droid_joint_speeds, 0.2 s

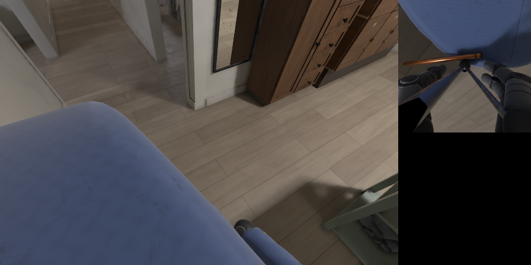R joints 38 9 -114 93 -59 -53 37, 239 112 225, 0 0 -100, -69 73 0, 80, tips 0 -52 177, 15 50 178, -15 51 178. Torso joints 559. Base. Head 62 52. Camera 89 64 1368, 29 54 -79, 88 -47 0

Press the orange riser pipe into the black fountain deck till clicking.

[0.00, -0.01, 0.01, -0.01, -0.01, 0.00, 0.00, 0.48, 0.000, 0.000, 0.000, 0.000, 0.000, 0.000, 0.000, 0.000, 0.000, 0.000, 0.000, 0.000, 0.00, 0.00, 0.00]
